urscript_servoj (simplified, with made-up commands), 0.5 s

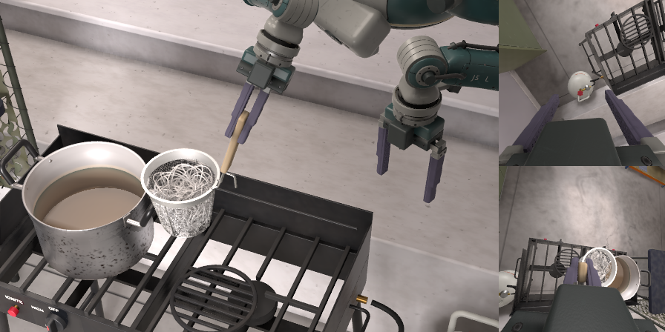R joints 87 -10 -67 60 45 -99 34, 473 32 482, 51 -9 -86, 35 -89 30, 11. L joints 90 59 -75 97 92 -105 38, 349 282 452, 0 0 -100, 0 -100 0, 80. Torso joints 742. Camera 1159 787 1375, -50 -53 -69, -71 71 -3
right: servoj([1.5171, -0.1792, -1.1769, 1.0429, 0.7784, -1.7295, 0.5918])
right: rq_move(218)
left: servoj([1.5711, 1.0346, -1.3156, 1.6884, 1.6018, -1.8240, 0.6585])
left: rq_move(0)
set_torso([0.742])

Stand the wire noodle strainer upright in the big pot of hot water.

right: servoj([1.4652, 0.2435, -1.1105, 1.3766, 0.8365, -1.7625, 0.4533])
right: rq_move(255)
left: servoj([1.5604, 1.0366, -1.3198, 1.6923, 1.5952, -1.8116, 0.6587])
set_torso([0.747])
